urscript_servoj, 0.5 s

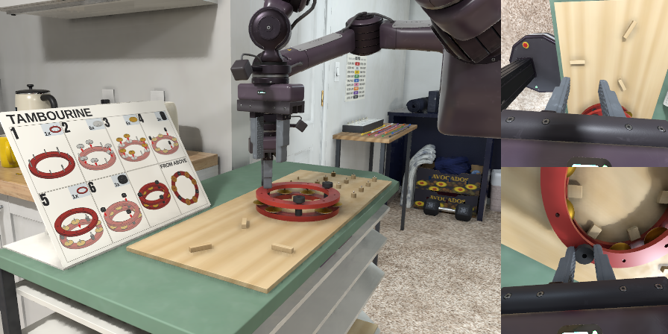R joints 96 8 -113 71 -71 12 -64, 539 -27 62, 0 0 -100, -62 78 0, 25. L joints 140 55 -134 129 -74 20 -121, 381 244 195, 0 0 -100, 99 -12 0, 40. Torso joints 770. Base. Camera 24 887 334, 51 -83 -22, -85 -52 0
servoj([1.6702, 0.1349, -1.9651, 1.2447, -1.2378, 0.2101, -1.1149]) # right
rq_move(198) # right
servoj([2.4520, 0.9653, -2.3331, 2.2497, -1.2857, 0.3574, -2.1093]) # left
rq_move(163) # left
set_torso([0.770])
set_base([0.000, 0.000, 0.0000])

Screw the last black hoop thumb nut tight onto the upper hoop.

servoj([1.6591, 0.1433, -1.9406, 1.2460, -1.2561, 0.1909, -0.0535]) # right
rq_move(217) # right
servoj([2.4554, 0.9646, -2.3311, 2.2492, -1.2884, 0.3621, -2.1092]) # left
set_torso([0.769])
set_base([0.000, 0.000, 0.0005])
